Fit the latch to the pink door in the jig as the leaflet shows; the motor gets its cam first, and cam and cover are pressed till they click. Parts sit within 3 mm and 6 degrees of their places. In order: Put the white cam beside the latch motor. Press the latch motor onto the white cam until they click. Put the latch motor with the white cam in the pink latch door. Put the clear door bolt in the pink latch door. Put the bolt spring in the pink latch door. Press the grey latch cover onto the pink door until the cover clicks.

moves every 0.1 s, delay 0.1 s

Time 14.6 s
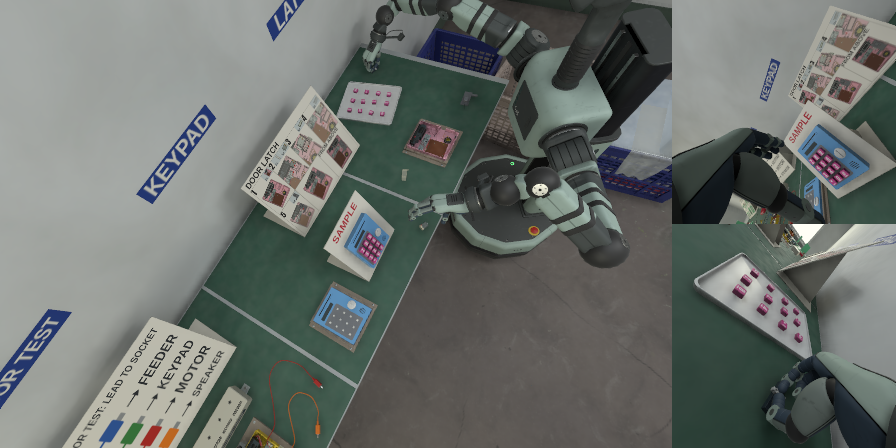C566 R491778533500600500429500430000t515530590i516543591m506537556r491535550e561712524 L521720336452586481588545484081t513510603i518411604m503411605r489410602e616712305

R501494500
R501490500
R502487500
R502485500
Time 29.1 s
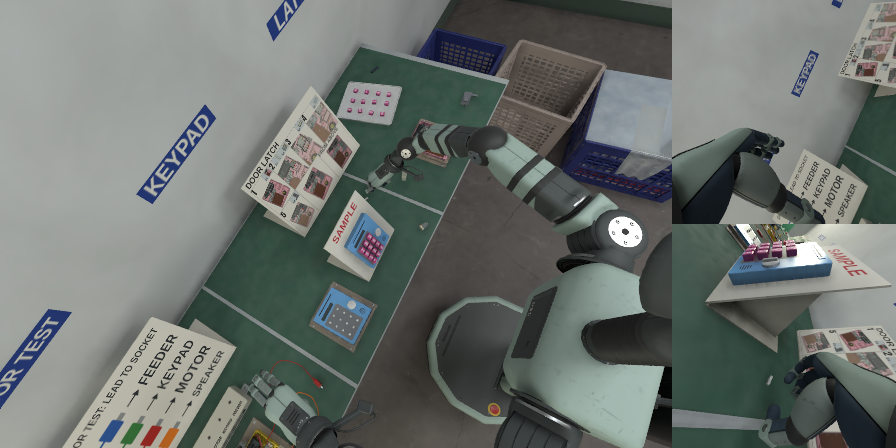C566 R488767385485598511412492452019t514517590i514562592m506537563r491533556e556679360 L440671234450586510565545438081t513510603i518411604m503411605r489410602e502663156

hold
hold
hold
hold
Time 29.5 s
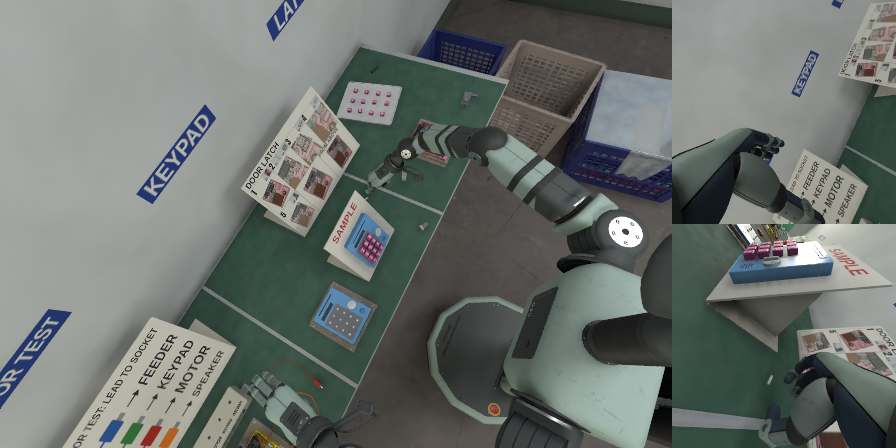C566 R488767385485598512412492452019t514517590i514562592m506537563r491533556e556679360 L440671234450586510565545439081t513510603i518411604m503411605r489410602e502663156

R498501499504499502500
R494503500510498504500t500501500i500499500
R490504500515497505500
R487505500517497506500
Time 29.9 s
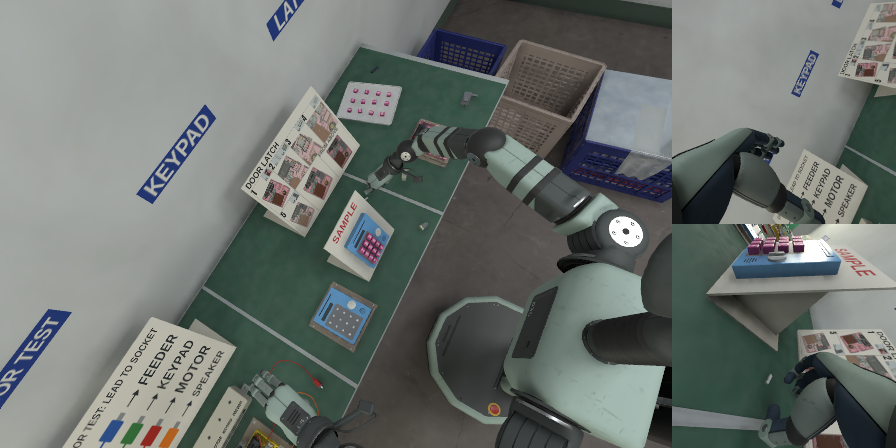C566 R486768385481597518413493451019t514517590i514562592m506537563r491533556e554679359 L440671234450586510565545439081t513510603i518411604m503411605r489410602e502663156

R486506500518496507500
R488507500518496507500
R491505501515497506500
R494504500510498504500
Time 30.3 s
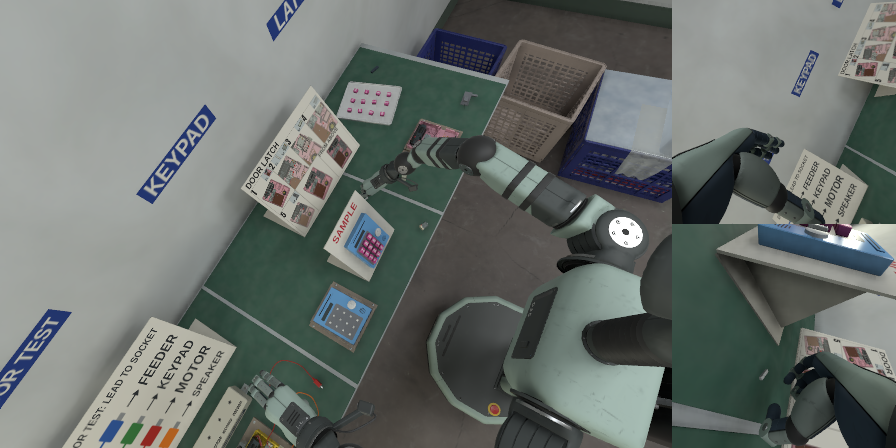C566 R479770386470586541417498444018t514518590i514561592m506537563r491533556e549678353 L440671234450586510565545439081t513510603i518411604m503411605r489410602e502663156

R497501499505499502500
R500500500
hold
hold
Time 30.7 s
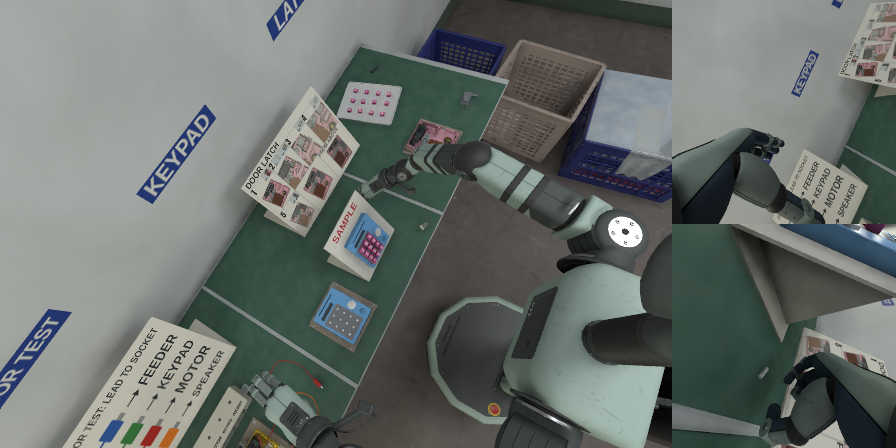C566 R477771387467581548418500443018t514518590i514561592m506537563r491533556e547679351 L440671234450586510565545439081t513510603i518411604m503411605r489410602e502663156

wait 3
R501500499
R500501498
R499503496
R498503496
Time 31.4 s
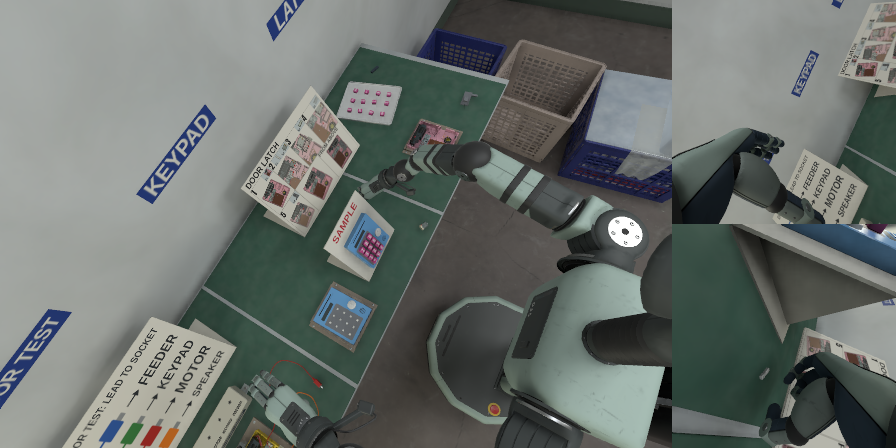C566 R477772386467581548418500443018t514518590i514561592m506537563r491533556e547680351 L440671234450586510565545439081t513510603i518411604m503411605r489410602e502663156

R498503496
R498503496500499500500
R499503496
R499503496
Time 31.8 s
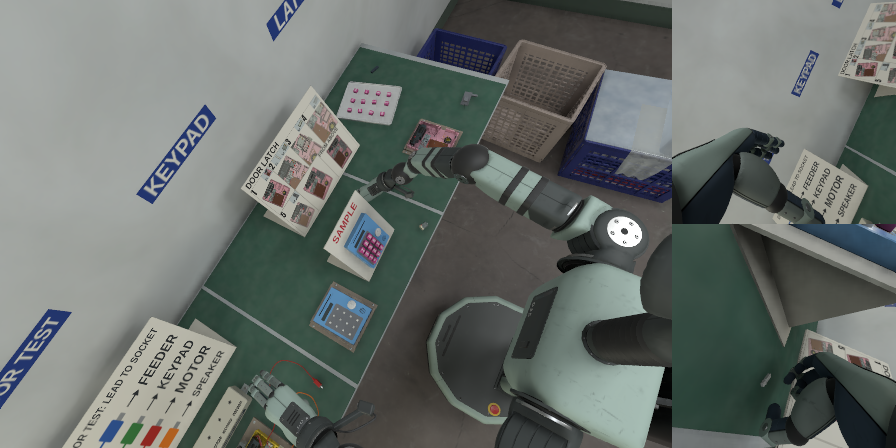C566 R476774384466581548418500442018t514518590i514561592m506537563r491533556e546681351 L440671234450586510565545439081t513510603i518411604m503411605r489410602e502663156

R499503497
R499503497
R500504498
R500505499500499501500
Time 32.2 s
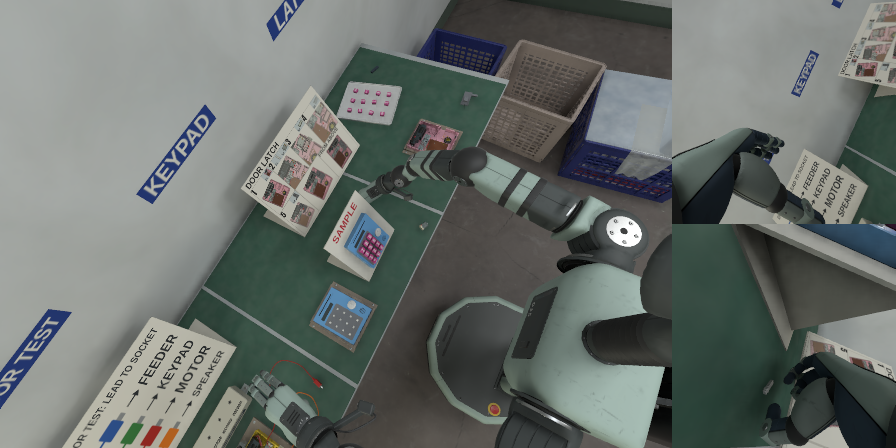C566 R475775383466581548418500442018t514518590i514561592m506537563r491533556e545683350 L440671234450586510565545439081t513510603i518411604m503411605r489410602e502663156

R500505499
R501504499500500500500
R501503499
R501502499
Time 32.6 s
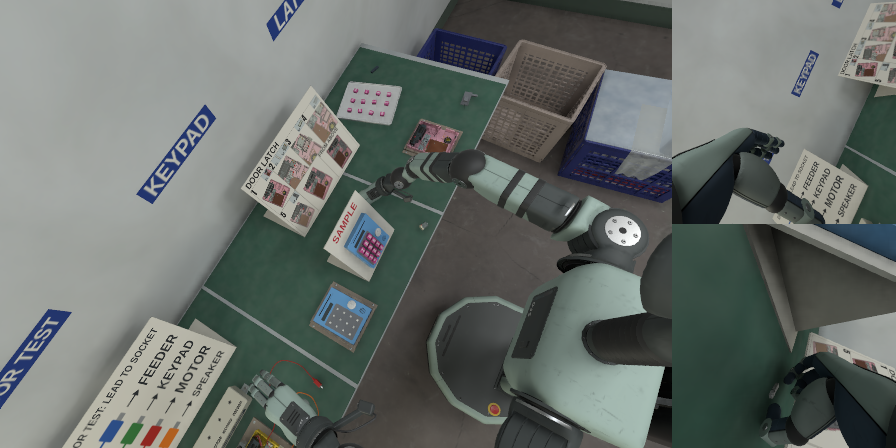C566 R474778383466581548419500442018t514518590i514561592m506537563r491533556e545685350 L440671234450586510565545439081t513510603i518411604m503411605r489410602e502663156

R501502499
R501502500
R501502500
R501499500
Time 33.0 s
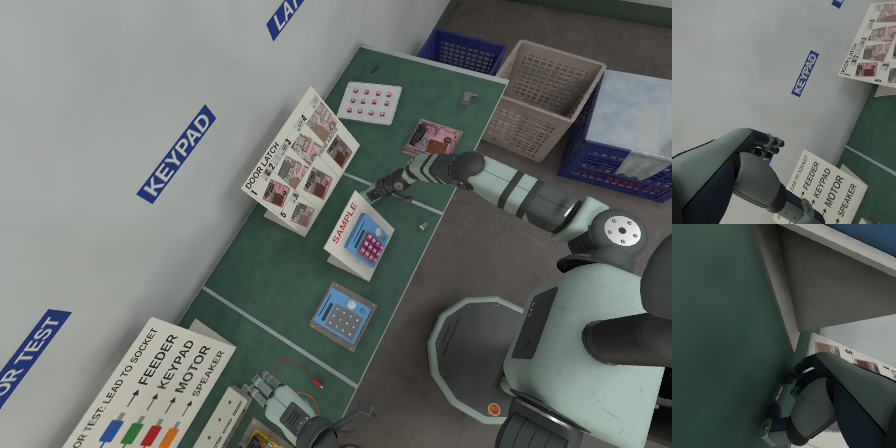C566 R474779383466581548419500442018t514518590i514561591m506537563r491533556e545686350 L440671234450586510565545439081t513510603i518411604m503411605r489410602e502663156

hold
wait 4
R502498500
R502493500
R501487500499500500500
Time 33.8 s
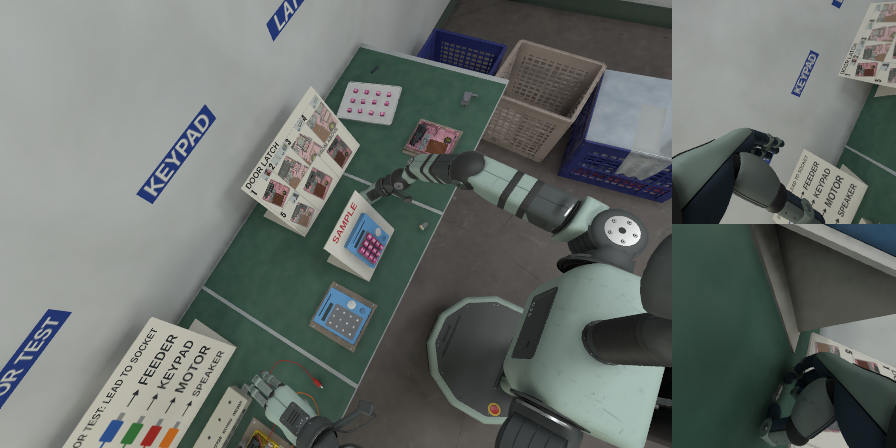C566 R474779382466581548419500442018t514518590i514561592m506537563r491533556e545686350 L440671234450586510565545439081t513510603i518411604m503411605r489410602e502663156

R502485500496500497500
R502486501492500494500
R502489502489500493500
R502491502489501493500
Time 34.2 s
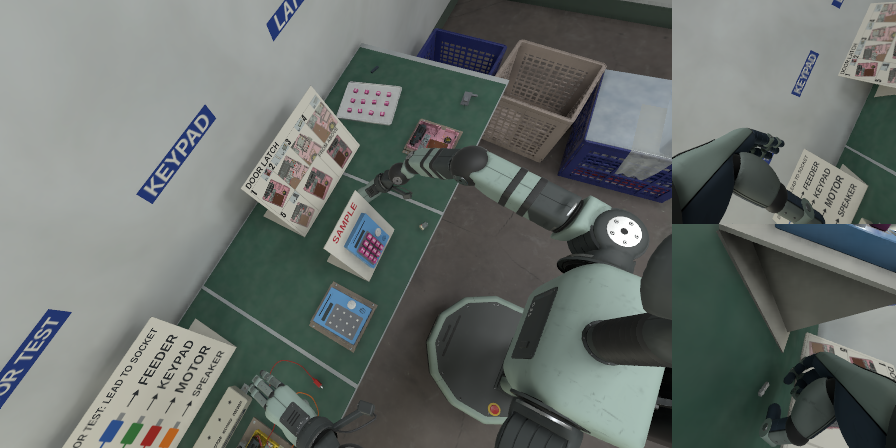C566 R475773382470585543419500442018t514518590i514561592m506537563r491533556e546682350 L440671234450586510565545439081t513510603i518411604m503411605r489410602e502663156

R503495501491501494500
R502496501494500496500
R502498500497500498500
hold
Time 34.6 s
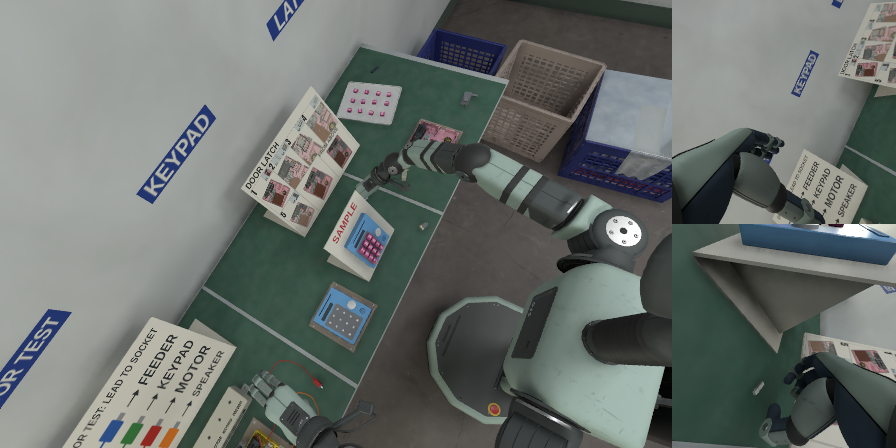C566 R475771383478592531418500442018t514518590i514561592m506537563r491533556e548684353 L440671234450586510565545439081t513510603i518411604m503411605r489410602e502663156

hold
R501499500
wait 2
R502499499
R503499498 B502500500
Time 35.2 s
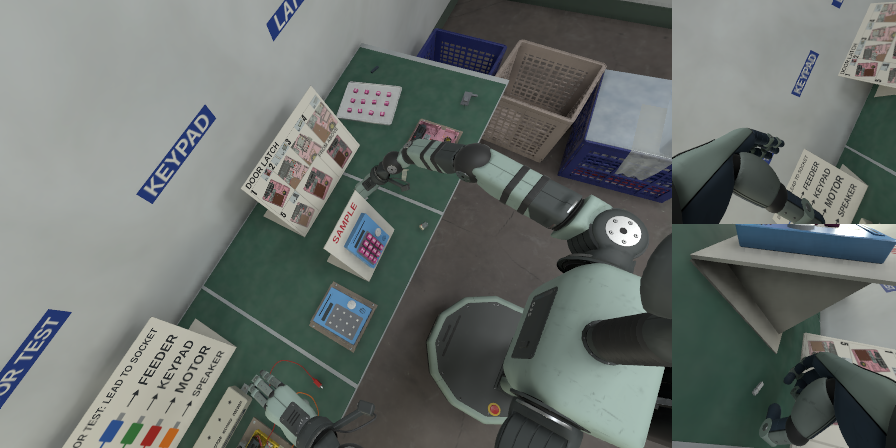C566 R475771383478593530418500443018t514518590i514561592m506537563r491533556e548684353 L440671234450586510565545439081t513510603i518411604m503411605r489410602e502663156

R504499498 B503500500
R504499498 B504500500
R505500497 B506499500
R507499496 B507499500
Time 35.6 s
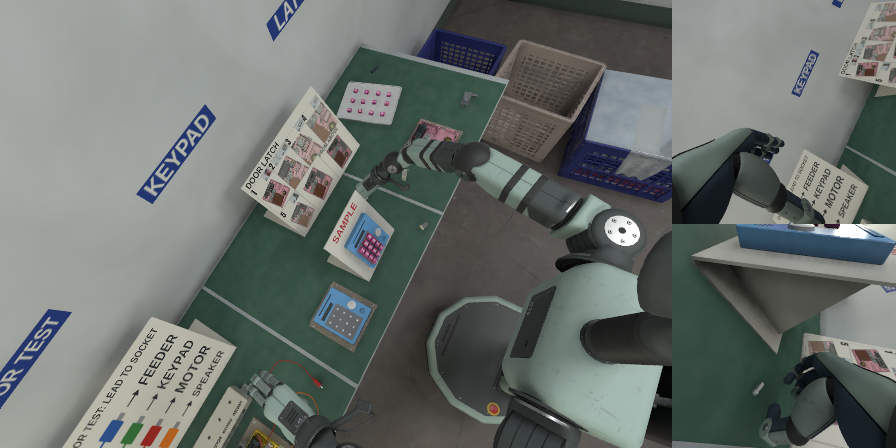C566 R475771383478593530418500443018t514518590i514561592m506537563r491533556e547683353 L439671234450586510565545439081t513510603i518411604m503411605r489410602e501663156

R508499495 B508499500
R509499494 B509500500
R509499494 B510500500
R510500493 B510499500
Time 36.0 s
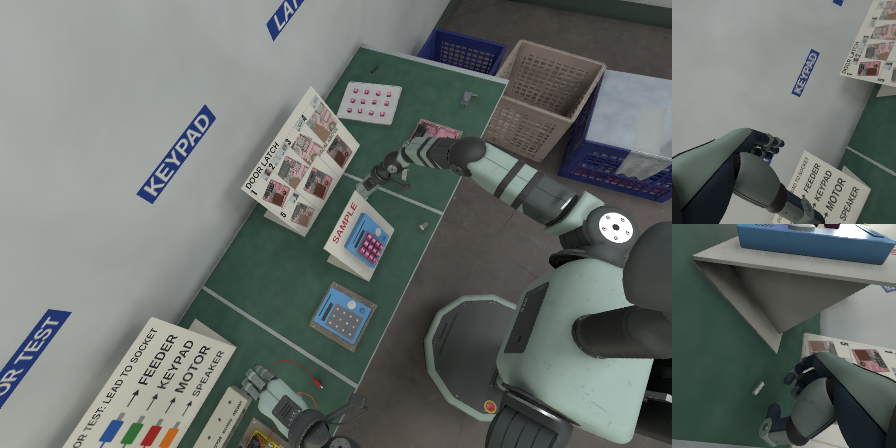C566 R475771383478593530418500443018t514518590i514561592m506537563r491533556e544679355 L437671236450586510565545439081t513510603i518411604m503411605r489410602e498663158

R510500493 B511499500
R512499493 B513499500
R512499493 B514499500
R512500492 B514499500
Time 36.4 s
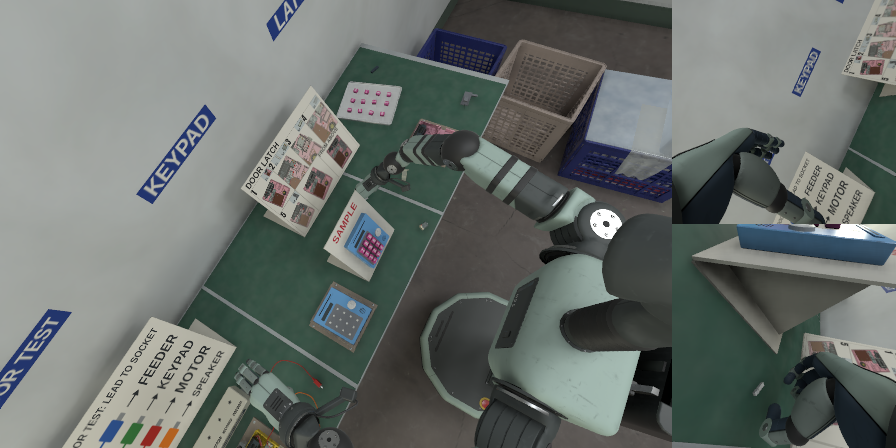C566 R476771383478593531418500443018t514518590i514561592m506537563r491533556e540675357 L433671239450586510565545439081t513510603i518411604m503411605r489410602e494663161

R513500491 B515499500
R514499491 B515499500
R514500491 B516499500
R515499491 B516499500
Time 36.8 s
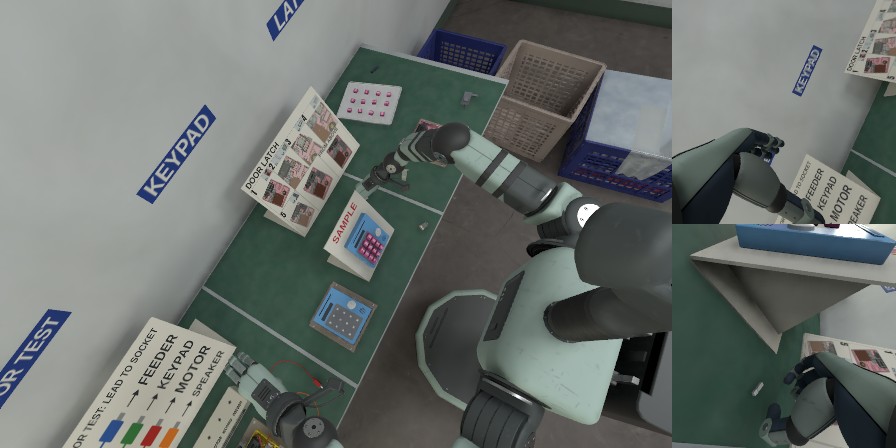C566 R475771383478593531418500443018t514518590i514561592m506537563r491533556e534670360 L427671243450586510565545439081t513510603i518411604m503411605r489410602e489663165

R515499491 B516498500
R514500490 B517498500
R515500490 B517499500
R515500491 B517499500
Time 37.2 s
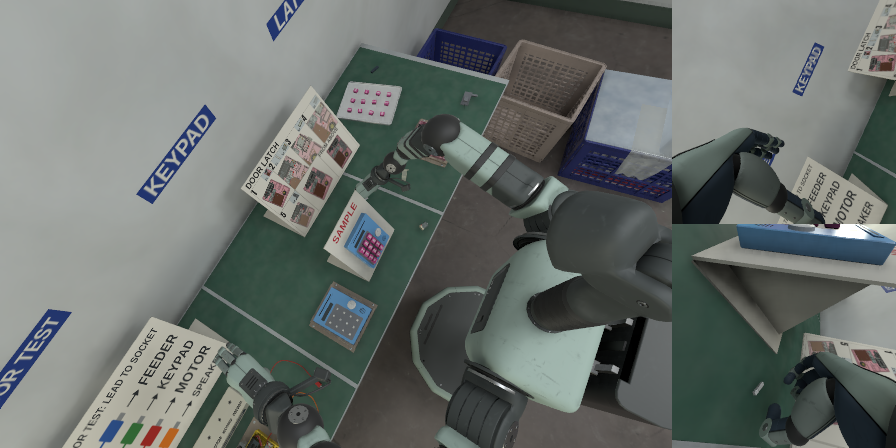C566 R475771383478593531418500443018t514518590i514561592m506537563r491533556e529667363 L421671247450586510565545439081t513510603i518411604m503411605r489410602e483663169

R514499490 B517499500
R514499490 B517499500
R515500491 B516499500
R515500491 B516499500
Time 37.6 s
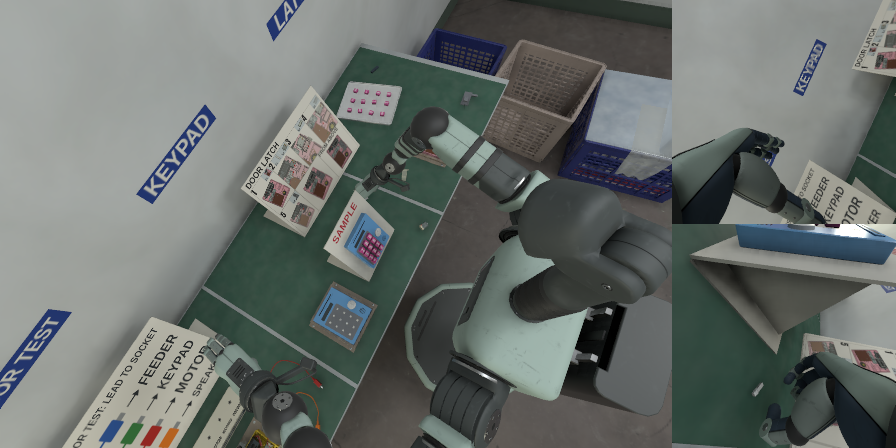C566 R475771383478593531418500443018t514518590i514561592m506537563r491533556e523664367 L415671251450586510565545439081t513510603i518411604m503411605r489410602e476663173

R514499491 B515499500
R513500492 B515498500
R513500492 B515498500
R512500493 B514499500
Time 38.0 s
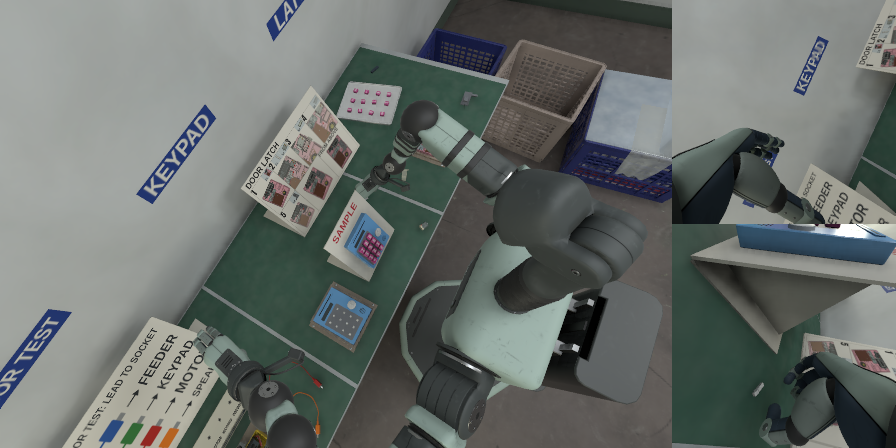C566 R475771383478593531418500443018t514518590i514561592m506537563r491533556e518662371 L409671255450586510565545439081t513510603i518411604m503411605r489410602e471663177

R511499493 B513499500
R511499492 B512499500
R511499493 B511499500
R510500494 B511500500
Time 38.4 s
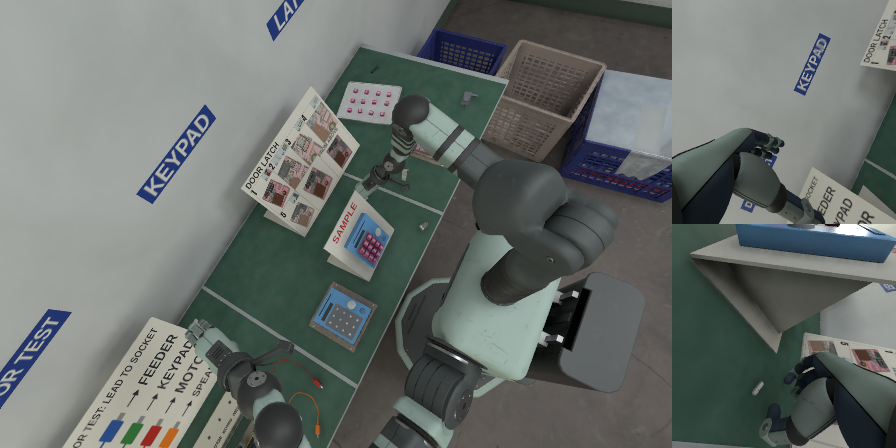C566 R475771383478593531418500442018t514518590i514561592m506537563r491533556e514661374 L404671258450586510565545439081t513510603i518411604m503411605r489410602e466663180

R509500495 B510500500
R508500495 B508499500
R507499496 B507499500
R507499497 B506500500
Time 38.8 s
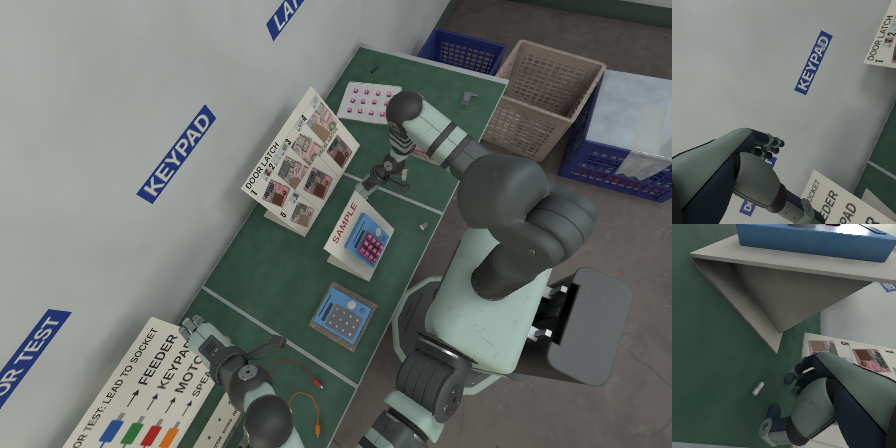C566 R475771383479593531418500443018t514518590i514561592m506537563r491533556e511660377 L401671261450586510565545439081t513510603i518411604m503411605r489410602e462663183

R505500497 B505500500
R504500497 B504499500
B503500500
hold
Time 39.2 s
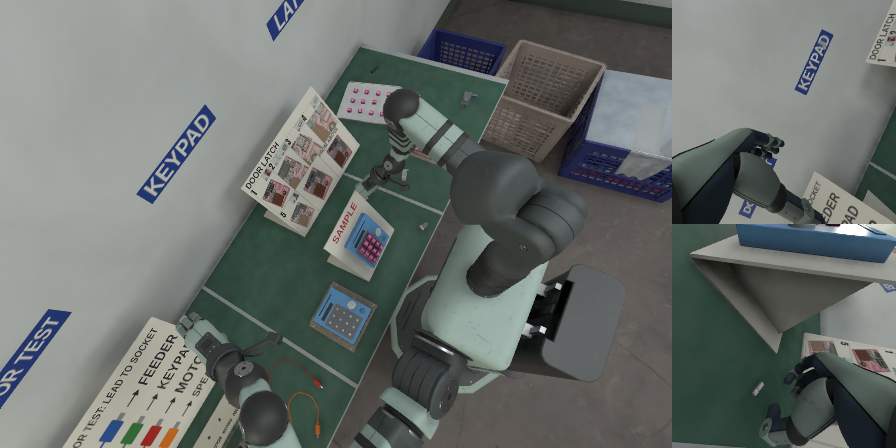C566 R475771383478593531418500442018t514518590i514561592m506537563r491533556e509660378 L399671262450586510565545439081t513510603i518411604m503411605r489410602e461663184

hold
hold
hold
hold
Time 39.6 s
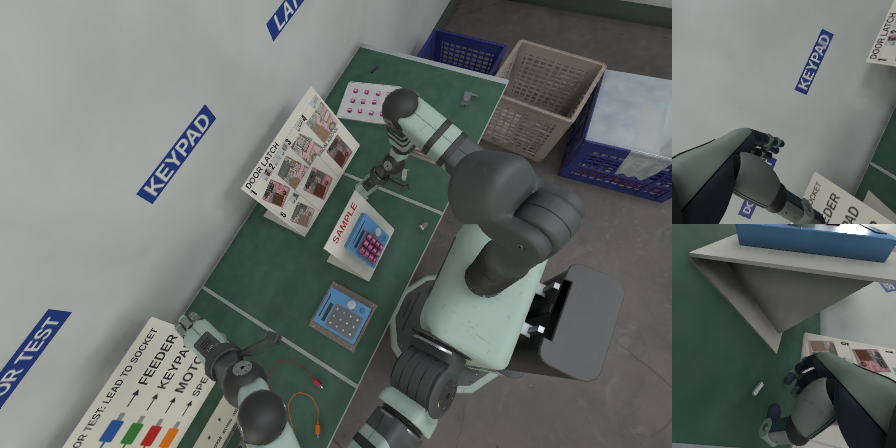C566 R475771383479593531418500443018t514518590i514561592m506537563r491533556e509660378 L399671262450586510565545439081t513510603i518411604m503411605r489410602e460663184

hold
R501500501494500497500
R502499502488500493500
R502499503484501489500
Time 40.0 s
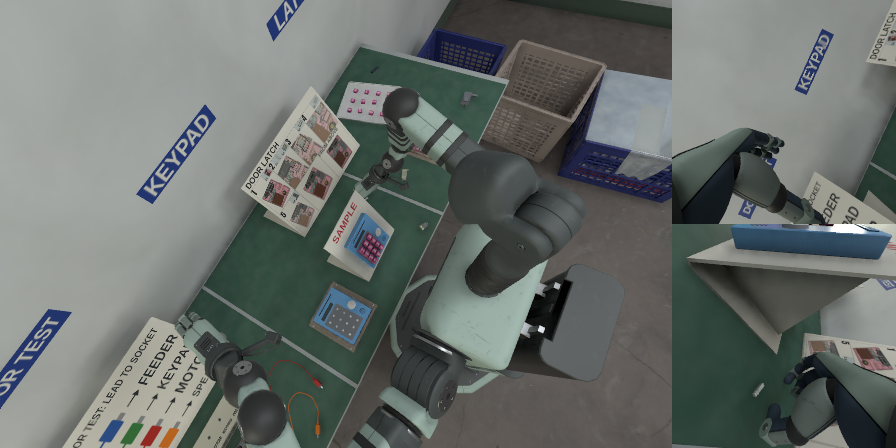C566 R475771383482595525418499443018t514518590i514561592m506537563r491533556e509660379 L399671262450586510565545439081t513510603i518411604m503411605r489410602e460663184

R502500503480501487500
R503500504478501486500
R503501504478501486500
R503501504479501486500
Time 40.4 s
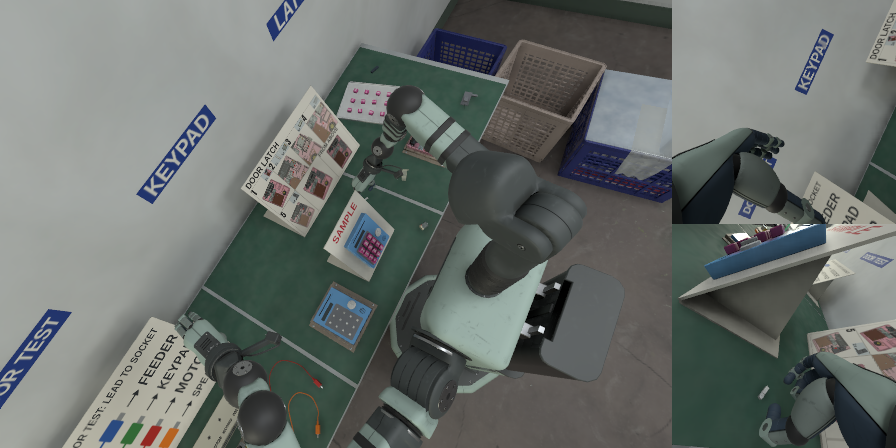C566 R476771384502600496417499444018t514518590i514561592m506537563r491533556e512662382 L399671262450586510565545439081t513510603i518411604m503411605r489410602e460663184

R503501503479501486500
R503501502478501486500
R503502502479500486500
R503502503484500489500
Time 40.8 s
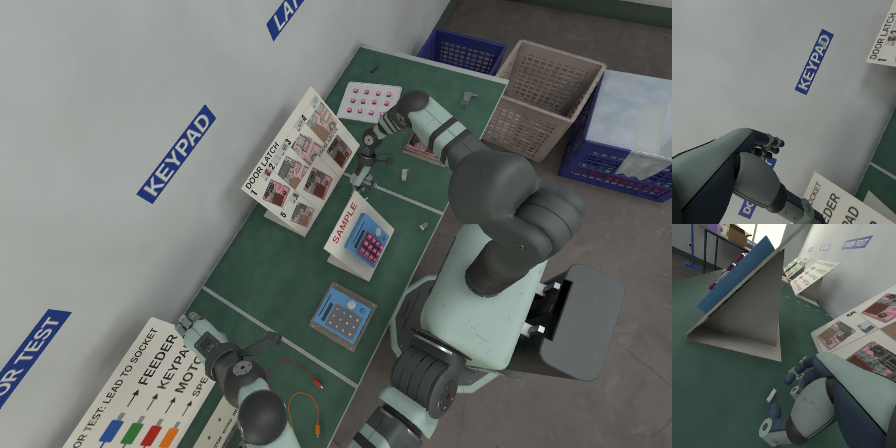C566 R477772384523591464416499445018t514518590i514561592m506537563r491533556e517675390 L399671262450586510565545439081t513510603i518411604m503411605r489410602e460663184

R503501503489501493500
R502500501494501496500
hold
hold
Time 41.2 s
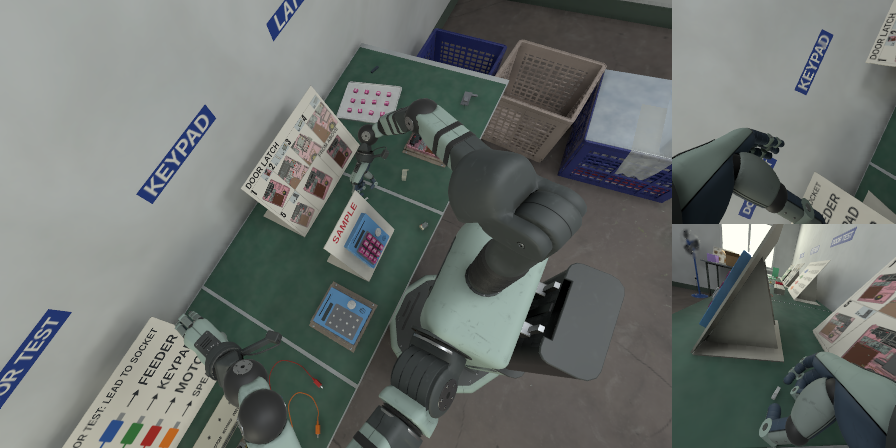C566 R478772384531582452416500446018t514518590i514561592m506537563r491533556e523689394 L399671262450586510565545438081t513510603i518411604m503411605r489410602e460663184

R501499499
hold
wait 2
R500500499i500499500
R499501497
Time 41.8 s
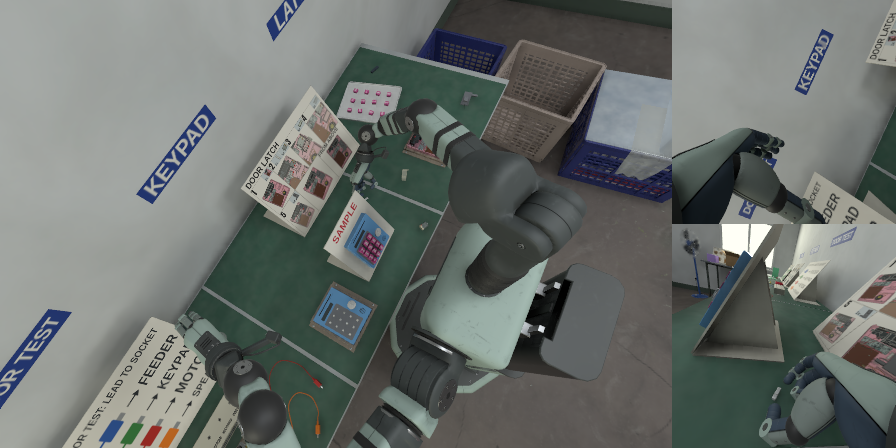C566 R478772384531582452416500446018t514518590i514561592m506537563r491533556e523689394 L399671262450586510565545439081t513510603i518411604m503411605r489410602e460663184

R499502496500501501500
R499503495
R499503495500501500500
R499503495
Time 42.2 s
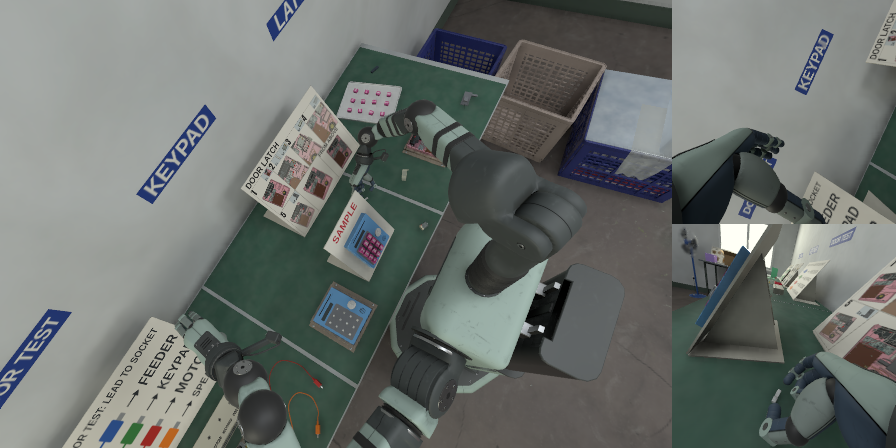C566 R477774383530582451415500447017t514518590i514560592m506537563r491533556e523689394 L399671262450586510565545439081t513510603i518411604m503411605r489410602e460663184

R499503496500501500500
R499503496
R499503496500501500500
R499503496500501500500
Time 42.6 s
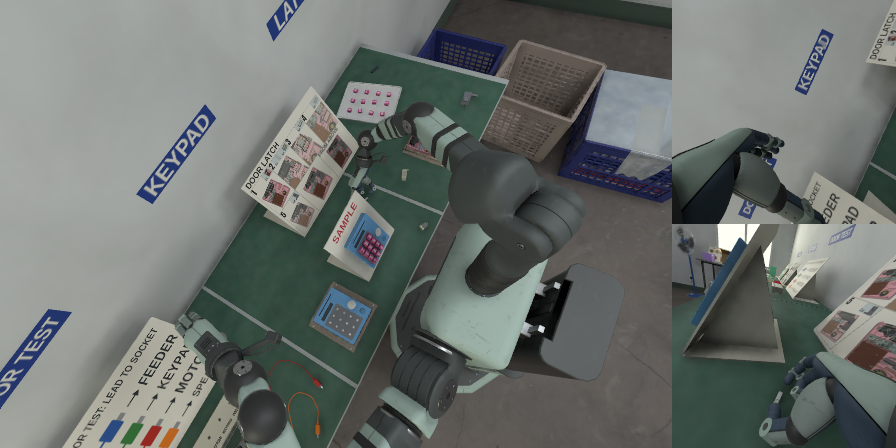C566 R476775381530582451415500448017t514518590i514560592m506537563r491533556e522690393 L399671262450586510565545439081t513510603i518411604m503411605r489410602e460663184

R500504497
R500505498500501501500
R500505499
R500504499
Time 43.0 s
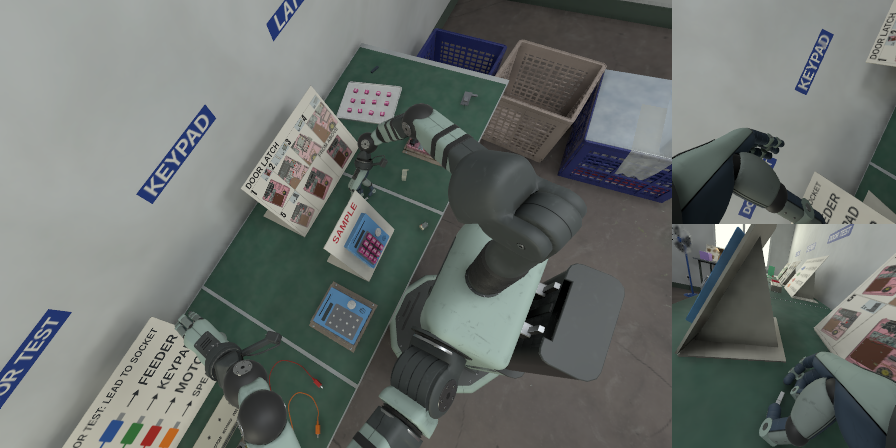C566 R476777380529582451414500449017t514518590i514560592m506537563r491533556e521691393 L399671262450586510565545439081t513510603i518411604m503411605r489410602e460663184

R501503499
R501502499
R501501499
R501501500
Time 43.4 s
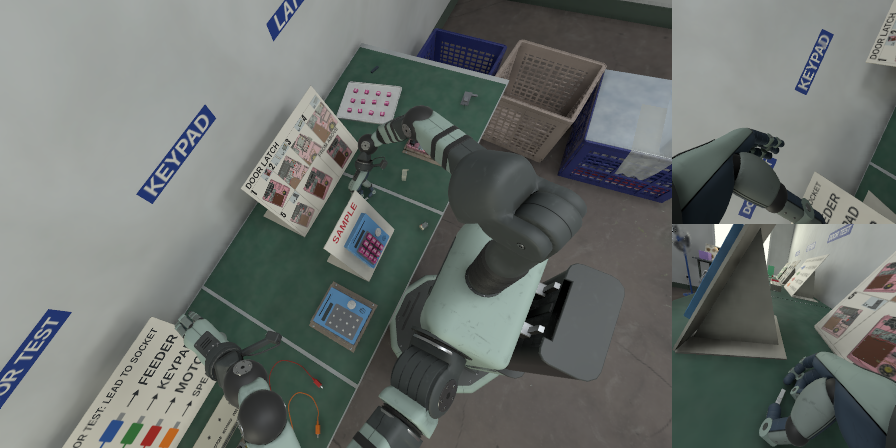C566 R476779380529582451414499449017t514518590i514560592m506537563r491533556e521693392 L399671262450586510565545439081t513510603i518411604m503411605r489410602e460663184

R501501500
R501499499
hold
hold
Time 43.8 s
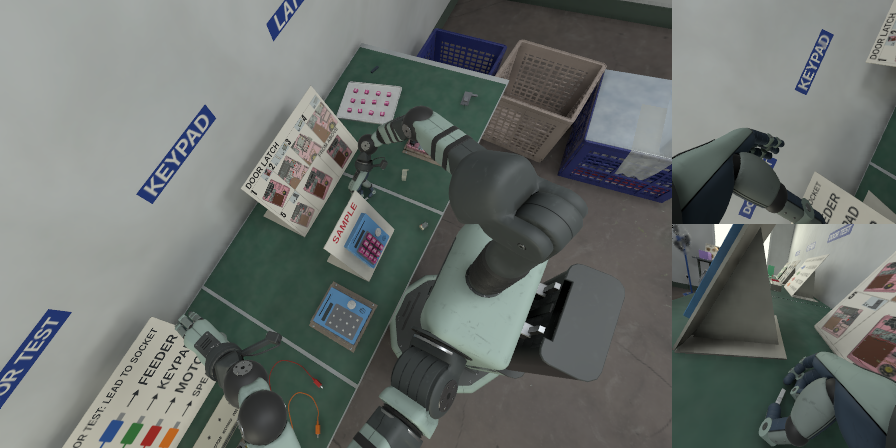C566 R476779380528582451414499449017t514518590i514560591m506537563r491533556e521693392 L399671262450586510565545439081t513510603i518411604m503411605r489410602e460663184

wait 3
Rt500502500i500498500
R501500500t501505500i501495500
hold
Rt500504500i500495500
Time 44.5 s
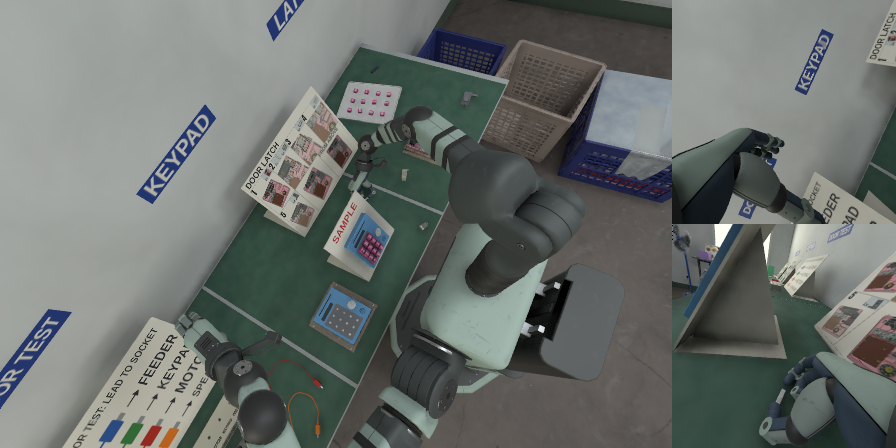C566 R476779380528582451414499449015t514520590i514558592m506537563r491533556e521693392 L399671262450586510565545439081t513510603i518411604m503411605r489410602e460663184

R501501499i501495500
Rt500502500i501495500
Rt499502500i500497500
Rt499500499i500499499m500500499r500500499
